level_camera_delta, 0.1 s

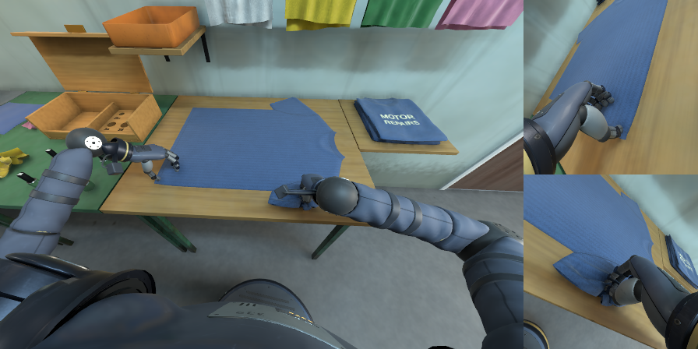R 134 480 282, 0 100 0, 6 0 100, 0, tips 16 45 122, 21 57 126, 4 53 124, -12 49 122, -28 52 109. L -336 479 389, 2 100 2, -75 2 -67, 50, tips 15 -14 124, 21 -79 125, 4 -79 125, -13 -80 122, -28 -81 110. Base. Head 12 52. Camera 1296, 0 78 62, 100 0 0

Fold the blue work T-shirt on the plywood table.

R501503500499500500500t505534479i499475488m501490495r500500500l500500500 L500505501500500500500t501499500i500500500m500501500r500500500l500500500
